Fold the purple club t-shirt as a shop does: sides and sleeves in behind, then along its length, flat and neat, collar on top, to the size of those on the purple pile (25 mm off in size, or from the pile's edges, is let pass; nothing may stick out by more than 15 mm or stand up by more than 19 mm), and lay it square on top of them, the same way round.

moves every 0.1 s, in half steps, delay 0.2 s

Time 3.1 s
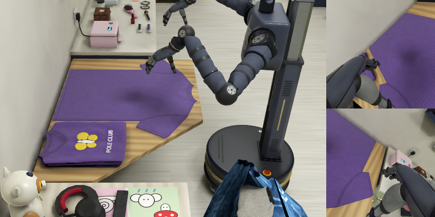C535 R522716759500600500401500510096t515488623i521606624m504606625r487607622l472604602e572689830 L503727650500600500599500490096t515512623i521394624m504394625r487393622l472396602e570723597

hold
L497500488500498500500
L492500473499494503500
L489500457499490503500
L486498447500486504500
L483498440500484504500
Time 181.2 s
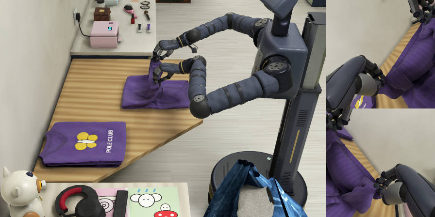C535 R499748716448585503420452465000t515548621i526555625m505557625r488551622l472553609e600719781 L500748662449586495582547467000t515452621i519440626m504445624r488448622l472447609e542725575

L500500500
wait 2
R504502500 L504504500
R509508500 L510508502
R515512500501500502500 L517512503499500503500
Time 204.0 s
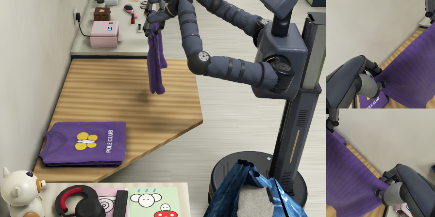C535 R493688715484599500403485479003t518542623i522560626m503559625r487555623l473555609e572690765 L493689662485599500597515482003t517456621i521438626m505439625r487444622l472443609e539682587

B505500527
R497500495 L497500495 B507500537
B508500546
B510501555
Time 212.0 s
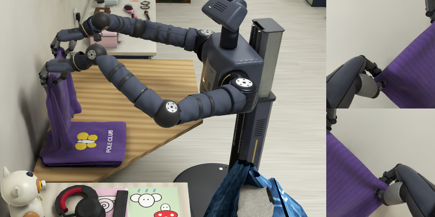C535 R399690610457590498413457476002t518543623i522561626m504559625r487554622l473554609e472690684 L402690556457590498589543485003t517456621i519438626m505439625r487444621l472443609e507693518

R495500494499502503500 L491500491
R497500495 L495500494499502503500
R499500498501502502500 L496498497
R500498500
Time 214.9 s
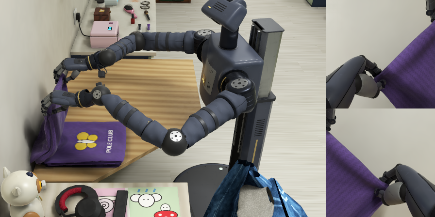C535 R400722608440580498423441478002t519543623i522561626m504559625r487554622l473554609e473711691 L402722554439580498579559483003t517456621i519437626m505439625r487444621l472443609e516720508

R556550502 L555548501
R549544501 L549544501
R543536502 L543536502
R531526501e503508507 L531526501
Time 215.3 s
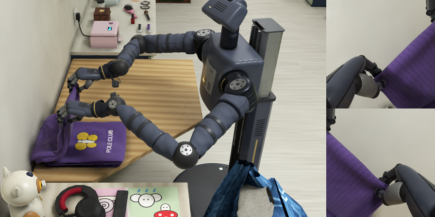C535 R413732608440580498423441478002t519543623i522561626m504559625r487554622l473554609e475717695 L414732554440580498579559484003t517456621i519437626m505439625r487444621l472443609e525728503

R521518501 L521518501
R509508500 L512508501
Le503496496
hold
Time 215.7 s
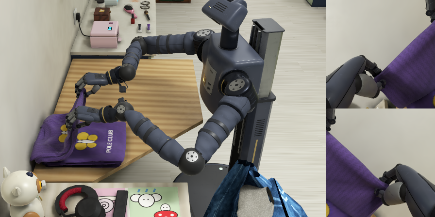C535 R418736608440580498422441478002t519543623i522561626m504559625r487554622l473554609e476719696 L419736554440580498579559484003t517456621i519437626m505439625r487444621l472443609e529731501

R501498502 L500500500
hold
hold
hold
hold
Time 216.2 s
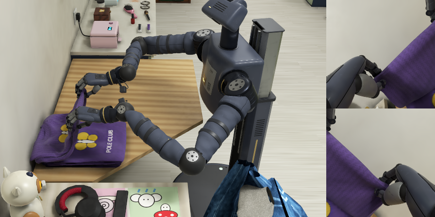C535 R418736609440580498422441478002t519543623i522561626m504559625r487554622l473554609e476719696 L419737554440580498579559484003t517456621i519437626m505439625r487444621l472443609e529730501

R504504500 L504504500
R511510499 L511510499
R515516500 L515516500
R518518500 L517518499
R522522501 L522520501
R525524502 L525524502
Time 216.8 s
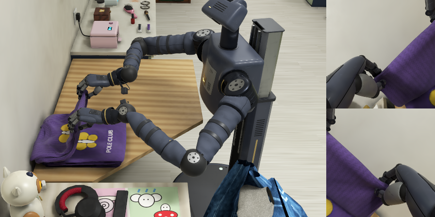C535 R420739608440580498422441478002t519543623i522561626m504559625r487554622l473554609e476721696 L422739554440580498579559484003t517456621i519437626m505439625r487444621l472443609e531732500

R529528502 L529528500
R531532501 L530530499
R531532501 L531532501
R534532502 L534532502e528512489
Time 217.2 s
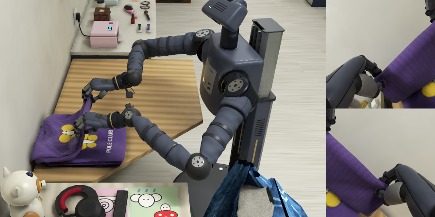C535 R426744609440580498422441478002t519543623i522561626m504559625r487554622l473554609e478725697 L427745554440580498579559484003t517456621i519437626m505439625r487444621l472443609e536736498

R536532501e504514500 L536534501
R536534501 L536534501
R535532499 L536534501
R536534501 L536532501
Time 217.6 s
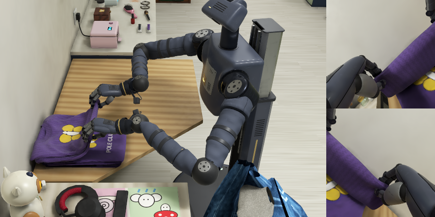C535 R433752609440580498423441478002t519543623i522561626m504559625r487554622l473554609e479729697 L435752554440580498579559484003t517456621i519437626m505439625r487444621l472443609e543739496

R536532501 L534530502
R534530502 L532528503
R529526502 L531526501
R529524500 L529524500
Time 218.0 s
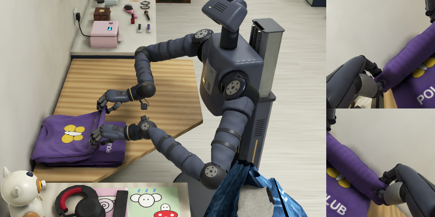C535 R441759609440580498422441478002t519543623i522561626m504559625r487554622l473554609e481734696 L442759555440580498579559484003t517456621i519437626m505439625r487444621l472443609e549743495

R526520499e503508496 L524522500
R522518501 L521518501
R516514501 L516514501
R512512501 L513512500
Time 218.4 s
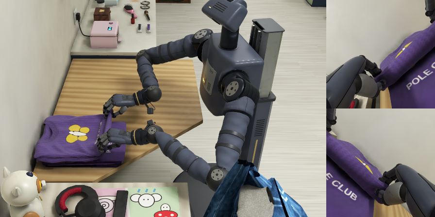C535 R446764609440580498422441478002t519543623i522561626m504559625r487554622l473554609e482737696 L448764555440580498579559483003t517456621i519437626m505439625r487444621l472443609e554744495

R507506501
hold
hold
hold
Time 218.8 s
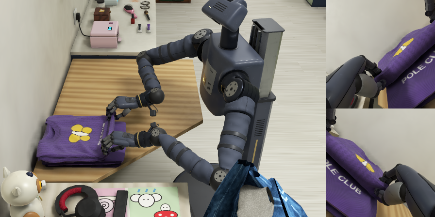C535 R449766609440580498422441478002t519543623i522561626m504559625r487554622l473554609e483738696 L450766555440580498579559483003t517456621i519437626m505439625r487444621l472443609e556745494

hold
R503500501 L504500500
R506502499 L507502501
R509502500 L509502500
R512502501 L511502499
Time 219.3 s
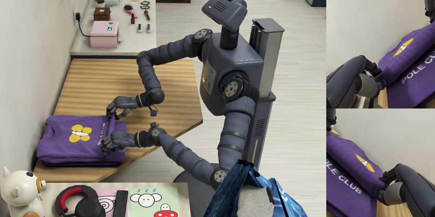C535 R449766609440580498422441478002t519543623i522561626m504559625r487554622l473554609e483738695 L451766555440580498579559483003t517456621i519437626m505439625r487444621l472443609e556745494

R513502500 L513502500
R515502500 L515502500
R515504500 L515502500
R513504500 L515504500
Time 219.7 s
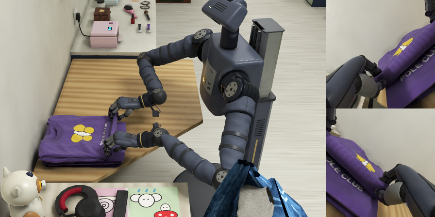C535 R452767609440580498422441478002t519543623i522561626m504559625r487554622l473554609e484739695 L454767555440580498579559483003t517456621i519437626m505439625r487444621l472443609e559745494

R513502500 L513504500
R513502500 L513502499
R511502499 L511502499
R507502501 L507502501
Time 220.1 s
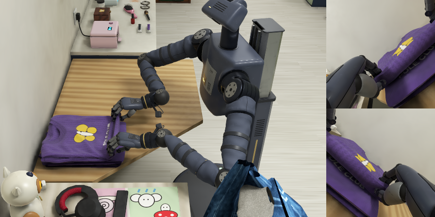C535 R455767609440580498422441478002t519543623i522561626m504559625r487554622l473554609e484741695 L456767555440580498579559484003t517456621i519437626m505439625r487444621l472443609e561745493

hold
hold
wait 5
R502502499500500504500 L502502499501500506500e506500499
R504506498501500511500 L504506498499500512500
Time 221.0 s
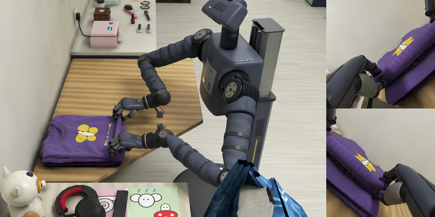C535 R456768609440580498422441478002t519543623i522561626m504559625r487554622l473554609e484741695 L457768555440580498579559483003t517456621i519437626m505439625r487444621l472443609e562745493

R504510500500500515500 L504510498499500516500
R504510500500500518500e502508495 L503512501500500518500
R503512501500500518500e502506495 L503512501499500516500
R501508502498500514500 L503508501500500513500t503475487i501522492
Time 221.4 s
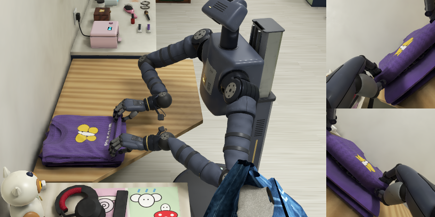C535 R456769609433574498428434478002t519543623i522561626m504559625r487554622l473554609e485743693 L458769555433574498573566483003t517456621i519437626m505439625r487444621l472443609e566749495

R500504500499500507500t500521490i498482493m501492496r500500499l500502501 L500502500t501483492i501517494m500508497r500499500l500498500
R497498499t498504498i499492497m500498499r500504500l500506501 L497498499t499500500i501507498m499502499r500495500l500494500
R495496498t497489502i500501499m500504500r501508499l500510500 L494496501501500502500t498512503i501501499m499498500r500493500l500493500
R495494498t497490502i501500499m500502500r501506500l500506500 L495496503t498514503i501500499r500494500l500493500
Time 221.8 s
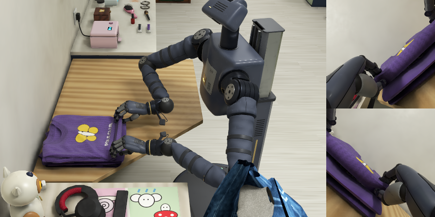C535 R456770609427568497434428479002t518543623i520561626m504559626r487555622l472555609e485744693 L458770555427569498568571483003t517456621i520437626m505439626r487443622l472442609e568751496

R496494500t497486501i500505500m500506500r500507500l500507500 L496494502t498515502i501496500m500496500r500494500l500494500
R496494500t498491500i500503500m500503500r500503500l500504500 L496494502t499511501
R496494500t499493500i500506500m500506500r500506500l500507500 L495494503i500495500m500495500r500495500l500495500
R495496498t500498500i500503500m500503500r500503500l500504500 L495496503
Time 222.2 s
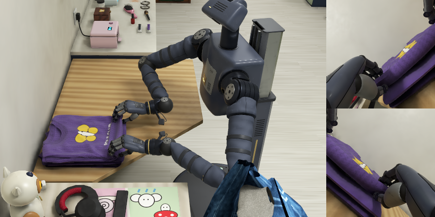C535 R455769609427569497433428479020t515529625i521563625m504564625r488564622l472565610e485743693 L457769555427568498567572483021t515472624i521436625m504435626r487435621l472433609e567751497

R495496498t500496500i500506500m500506500r500506500l500507500 L496496500t500506500i500495500m500495500r500495500l500494500
R495494498t500498500i500503500m500503500r500503500l500504500 L496496500l500496500
R497494499t500495500i500506500m500506500r500507500l500506500 L496494500t501508499i500495500m500495500r500495500l500494500
R497496499t500497500i500503500m500503500r500503500l500503500 L495494503l500497500
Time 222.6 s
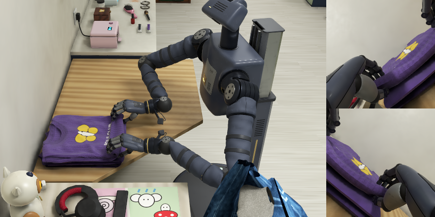C535 R454768608427568497433428479031t515524624i521569625m504570625r488570622l472572610e485742693 L455768556427568498567572483033t515478625i521430625m504430626r487430622l472428609e566751497

R496496500t500495500i500505500m500505500r500505500l500505500 Lt501507499i500495500m500495500r500495500l500496500
R496496500i500504500 L496498502t500505500
L498498501
hold
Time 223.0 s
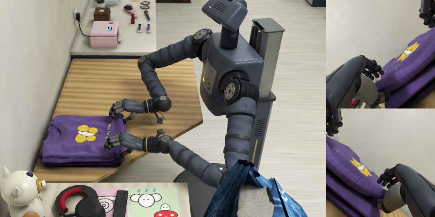C535 R453767608427569497433429479041t515519625i521574625m504575626r488575622l472577610e484742693 L455767556427568498567572483045t515485623i521425625m504425626r487424622l472423610e565751497

R502500504 L502500495t500501501
R503500507 L504500489t500500501
R504500514 L505502487
R505500515 L507502486t500499500
